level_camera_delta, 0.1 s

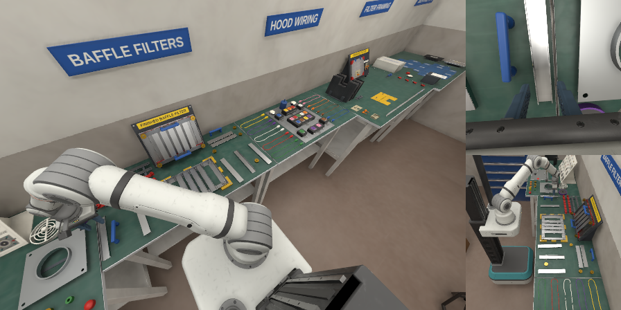R -600 713 201, 1 100 -1, -83 0 -55, 40. Base. Camera 769, 0 77 64, 100 0 0

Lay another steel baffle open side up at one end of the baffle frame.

R500505500
